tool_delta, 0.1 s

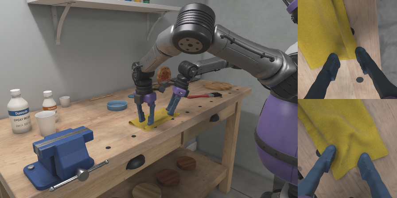R 102 367 989, -36 93 -2, -5 0 100, 42. L -11 353 835, 5 100 7, 74 0 -67, 30. Camera 1273, 0 30 95, 100 0 0

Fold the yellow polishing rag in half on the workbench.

R506500484 L501500492500500500500
